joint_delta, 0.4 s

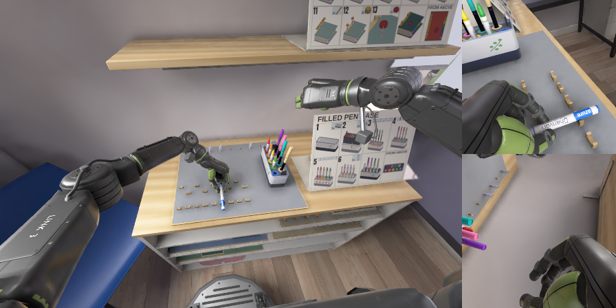R joints 80 76 -65 111 84 -43 -57, 551 -312 315, 79 -20 -59, 25 97 1, 8, tips 20 27 125, 21 61 126, 5 39 109, -9 34 64, -20 35 59. L joints 71 12 -91 52 125 -72 -53, 457 -16 25, -47 0 -89, 1 100 0, 0, tips 23 -40 123, 23 -62 125, 5 -37 69, -9 -34 64, -20 -36 59. Torso joints 396. Base. Camera 103 -12 586, 69 -9 -72, -13 -99 0

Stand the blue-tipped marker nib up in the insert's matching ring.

R500500500500500500500499t500500500i500499500m500500500r500500500l501499501 L515512507530498498519500t500489496i499508497m500500500r500501500l501500501 B500500500
